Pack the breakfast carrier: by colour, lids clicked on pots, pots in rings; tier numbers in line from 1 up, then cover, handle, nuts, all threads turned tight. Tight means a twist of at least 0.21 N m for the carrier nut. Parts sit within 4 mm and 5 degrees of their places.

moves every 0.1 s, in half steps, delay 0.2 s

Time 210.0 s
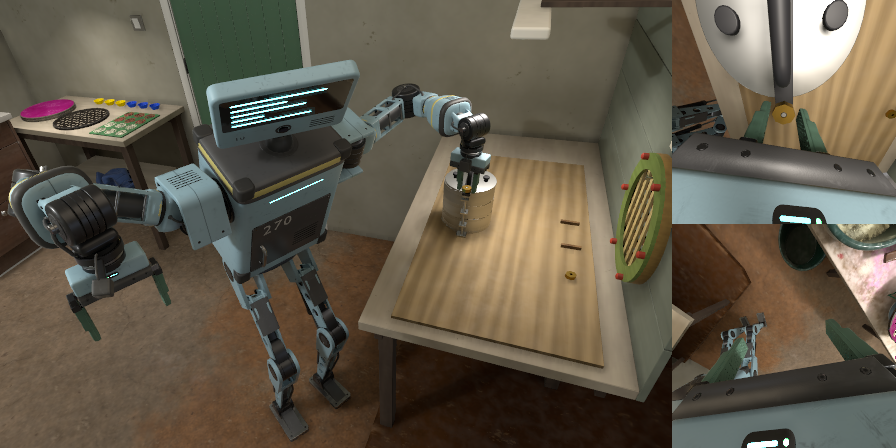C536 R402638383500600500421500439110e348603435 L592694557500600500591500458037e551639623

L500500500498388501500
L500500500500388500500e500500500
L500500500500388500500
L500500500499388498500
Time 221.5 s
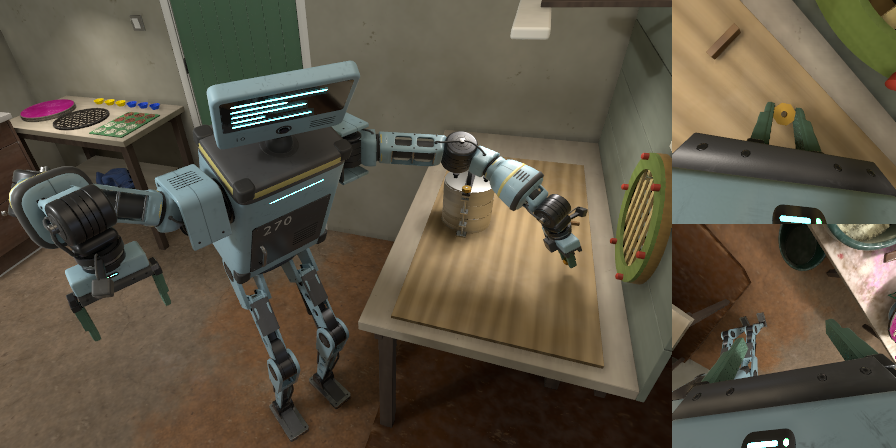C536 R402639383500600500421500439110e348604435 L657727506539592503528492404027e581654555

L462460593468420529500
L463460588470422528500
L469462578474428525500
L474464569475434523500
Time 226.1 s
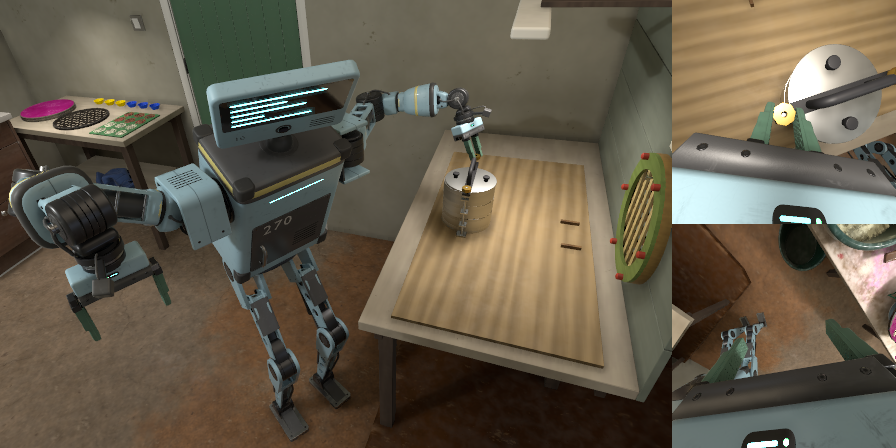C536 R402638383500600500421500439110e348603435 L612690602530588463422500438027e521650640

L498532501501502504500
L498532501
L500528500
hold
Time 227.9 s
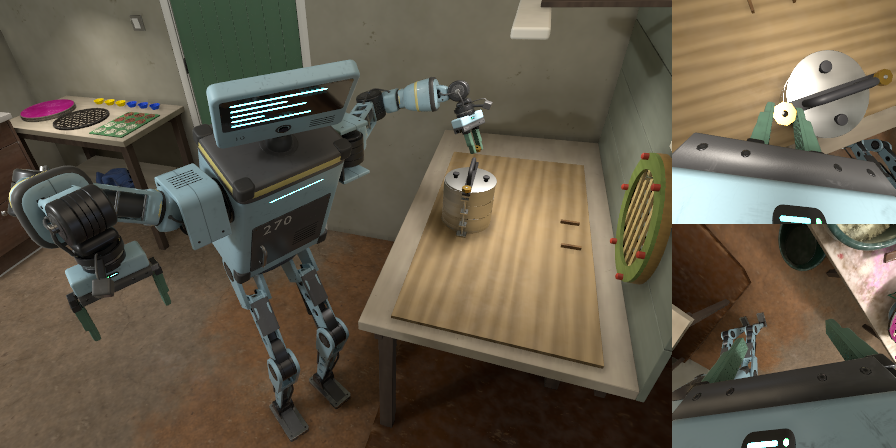C536 R402638383500600500421500439110e348603435 L612683603529588463421500439027e521649640

L499504498497500497500
L501508498493500496500
L501512496488500493500
L503516495487500489500
L501520496489500490500
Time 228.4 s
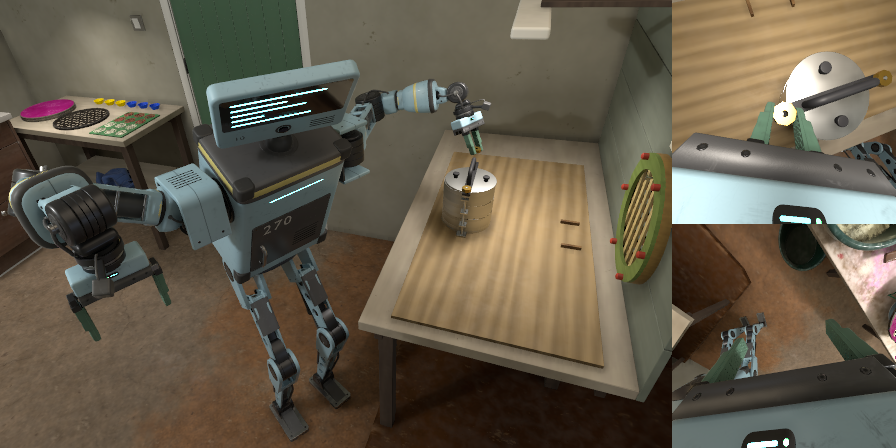C536 R402638383500600500421500439110e348603435 L612685602532585458421499439027e520651640

L501524498495500495500
L499526498
L500524500
L500522500e496516499
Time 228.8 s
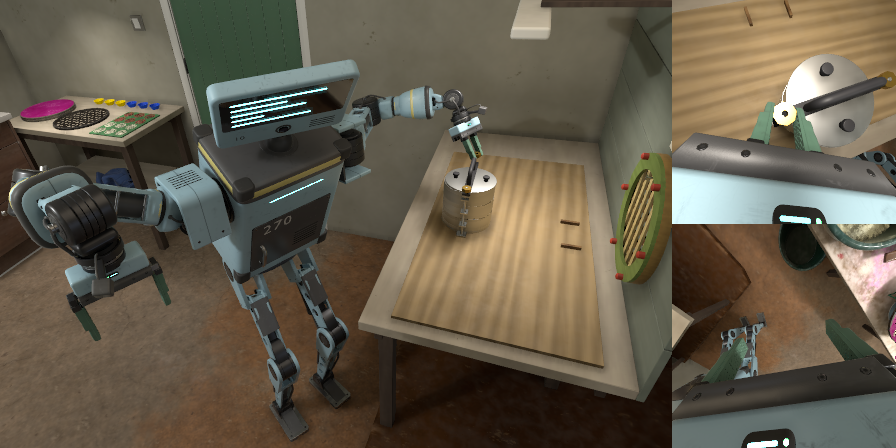C536 R402638383500600500421500439110e348603435 L612690601536581454421500439027e517655641

L501522502e496518499
L501528502501500502500e500508500
L501534502
L501534502
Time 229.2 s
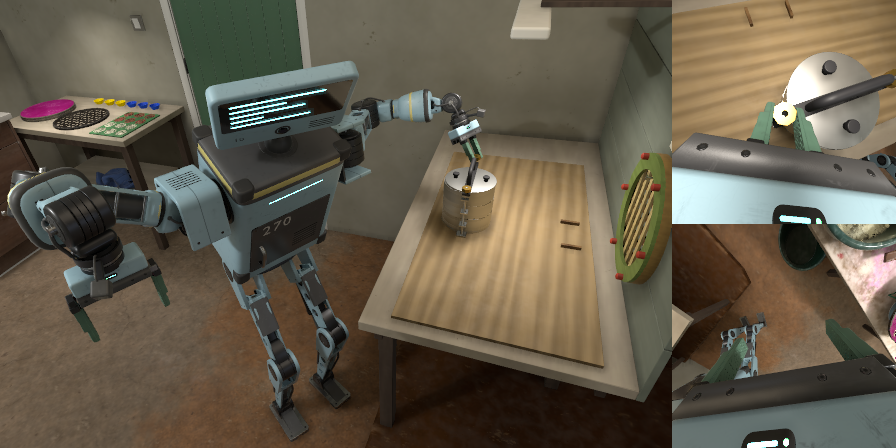C536 R402638383500600500421500439110e348603435 L612691601537580453421501438027e517657641

hold
hold
L499512502
L499500502
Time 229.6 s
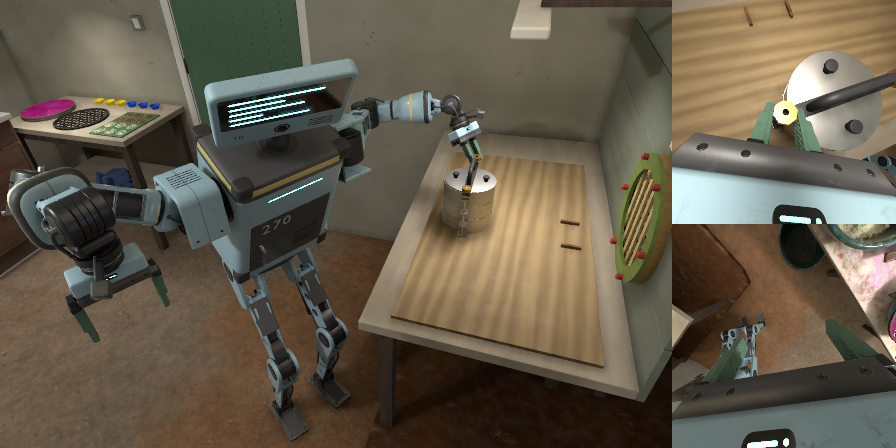C536 R402639382500600500421500439110e348603435 L612692601537580453421501438027e516657641

L499484502
L501468502503500503500
L499464502508500506500e514480496
L497468503513500511500
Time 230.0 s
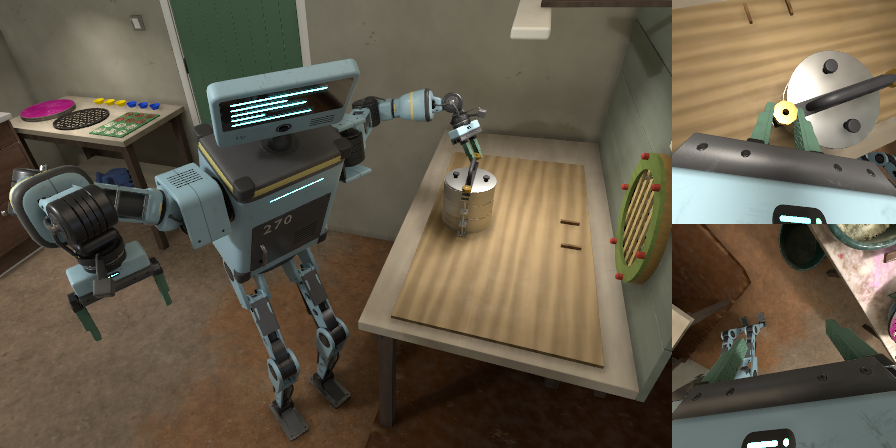C536 R402638383500600500421500439110e348603435 L612689602535582455421500438027e517654641

L499476502513500511500
L499482502510500508500
L499492502
hold
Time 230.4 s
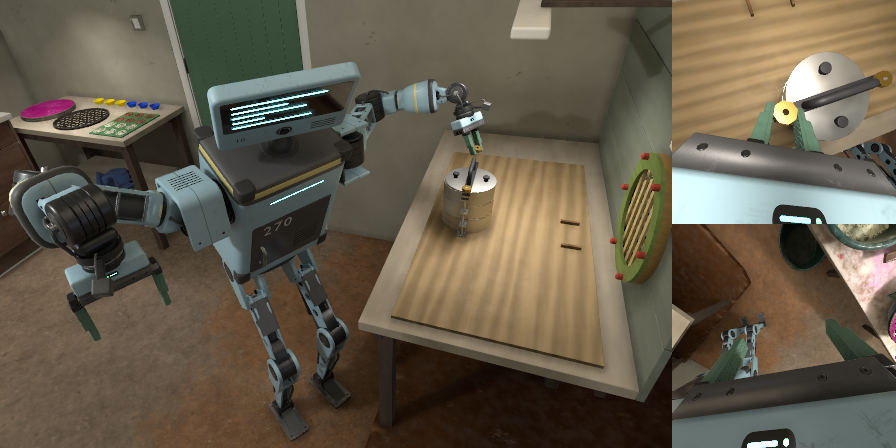C536 R402638383500600500421500439110e348604435 L612684602529588462421500438027e521649640

hold
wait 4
L500500500498500499500
L502502499493500496500
L501504498487500489500
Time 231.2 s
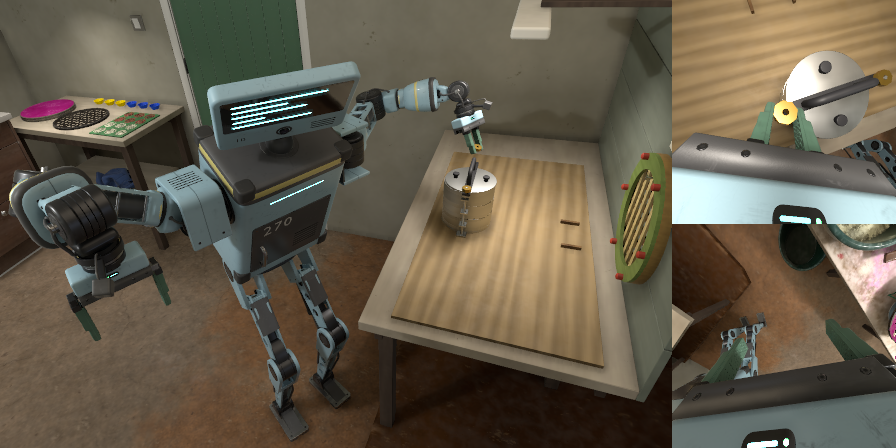C536 R402638383500600500421500439110e348604435 L612683602529588462421500438027e521649640

L501504498481500484500
L501504498477500481500
L501506496472500480500e468560502
L501506496472500480500
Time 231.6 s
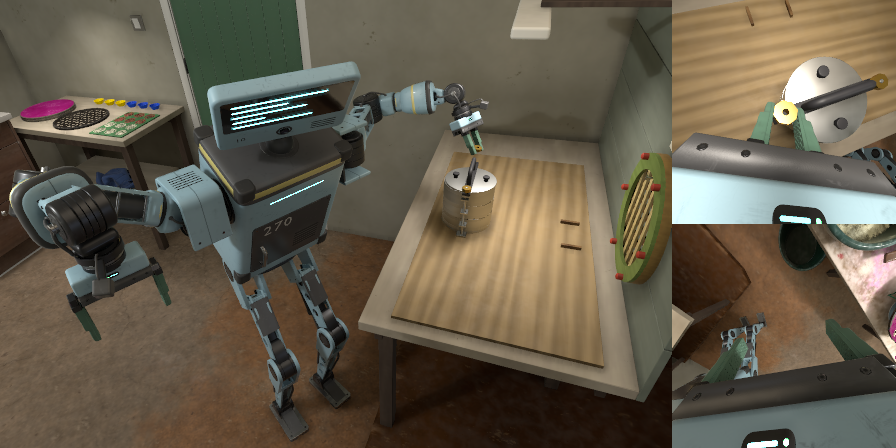C536 R402638383500600500421500439110e348604435 L612684602537580453421500438027e516655641

L503506497474500480500
L501504498479500483500
L499504498484500488500
L500516500492500494500
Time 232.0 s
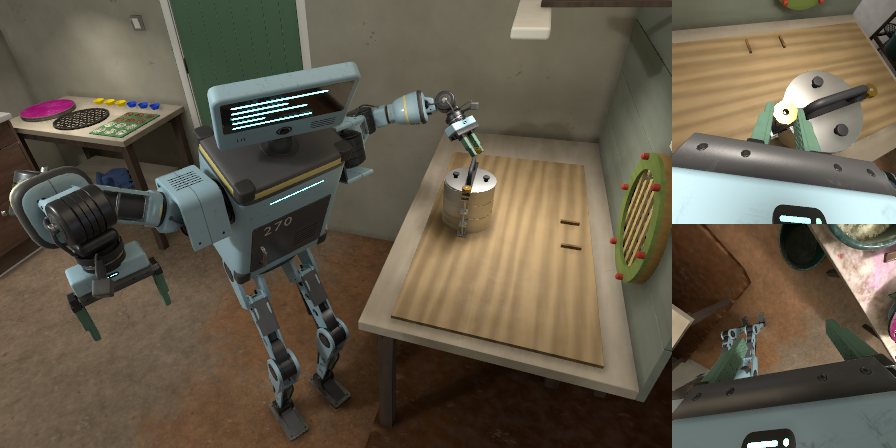C536 R402638383500600500421500439110e348604435 L613685601548563439421499438027e510667640

L500526500
L500528500e497520495
L500526500500500500500e498520494
L500524500
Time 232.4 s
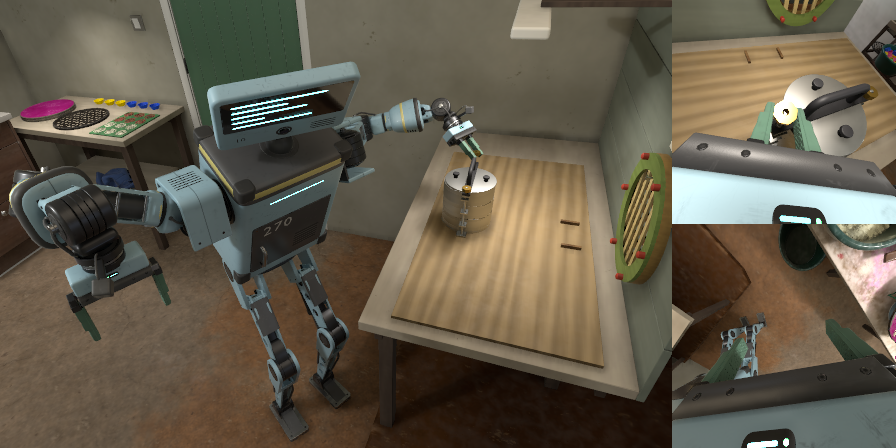C536 R402638383500600500421500439110e348604435 L613689601550558435421499438027e509672639

L500522500
L499526502
L499532502
L498534501
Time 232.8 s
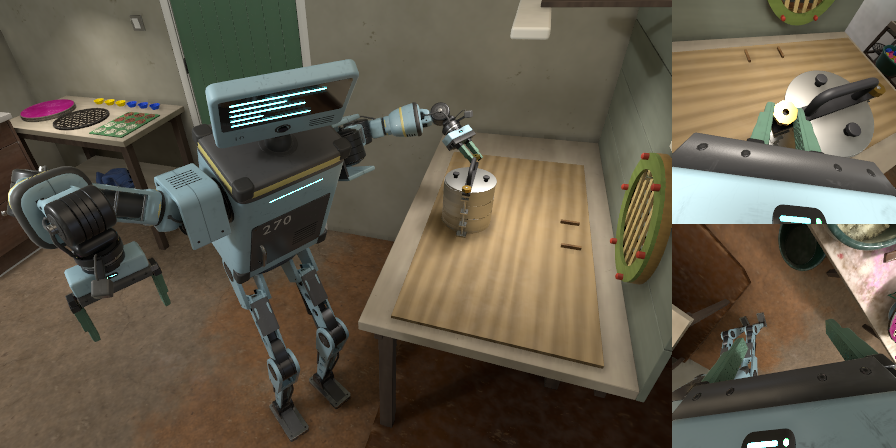C536 R402639383500600500421500439110e348603435 L613691601552556435421500438027e508674639

hold
hold
hold
L499512502
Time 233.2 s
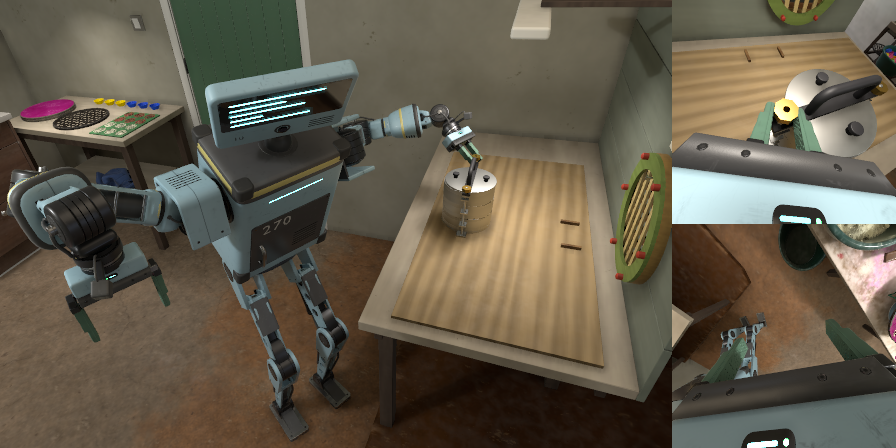C536 R402639383500600500421500439110e348603435 L613692601552555435421500438027e508675639

L499500502
L501486502
L501472502
L498474501505500505500e509482504
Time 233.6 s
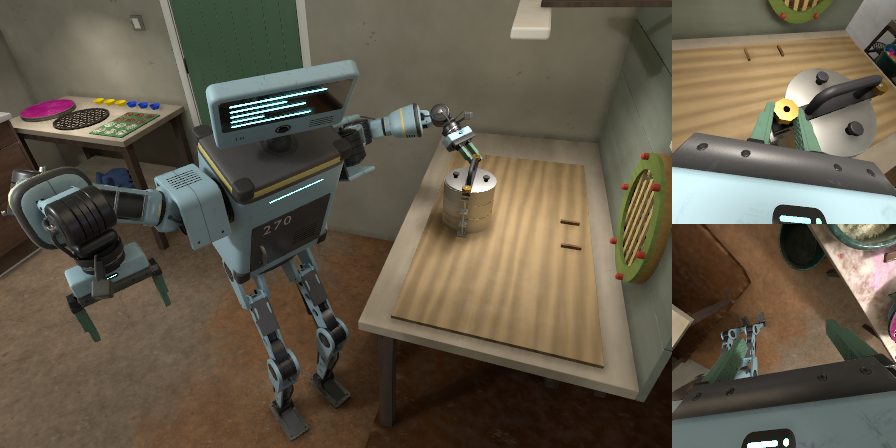C536 R402639383500600500421500439110e348603435 L613692601550557435421499438027e509672639

L498486501513500509500
L500490500520500513500
L501486502523500519500
L499486502526500522500
